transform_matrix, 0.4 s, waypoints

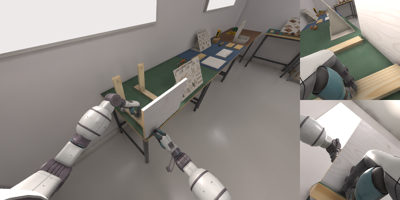R 488 -19 819, 70 63 -34, 26 23 94, 0, tips 21 53 150, 34 60 153, 7 61 153. L 627 121 839, -16 -18 -97, -73 69 -1, 0, tips 21 -54 151, 32 -63 154, 7 -59 150. Base. Head 2 46. Camera 121 1 1538, 70 3 -72, 4 -100 0
right matrix: -0.670 0.259 0.695 0.488 0.742 0.225 0.631 -0.019 0.007 0.939 -0.344 0.819; gripper: 0.000; thumb: 0.021 0.053 0.150; index: 0.034 0.060 0.153; middle: 0.007 0.061 0.153
left matrix: -0.668 -0.727 -0.157 0.627 -0.704 0.686 -0.182 0.121 0.240 -0.011 -0.971 0.839; gripper: 0.000; thumb: 0.021 -0.054 0.151; index: 0.032 -0.063 0.154; middle: 0.007 -0.059 0.150
base: 0.000 0.000 0.000
head: 0.036 0.802

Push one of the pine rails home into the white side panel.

right matrix: -0.668 0.262 0.697 0.499 0.744 0.227 0.628 -0.010 0.006 0.938 -0.346 0.817; gripper: 0.001; thumb: 0.020 0.048 0.151; index: 0.035 0.066 0.156; middle: 0.007 0.065 0.154
left matrix: -0.664 -0.727 -0.177 0.622 -0.701 0.687 -0.190 0.119 0.260 -0.002 -0.966 0.823; thumb: 0.025 -0.078 0.140; index: 0.030 -0.050 0.148; middle: 0.007 -0.052 0.147
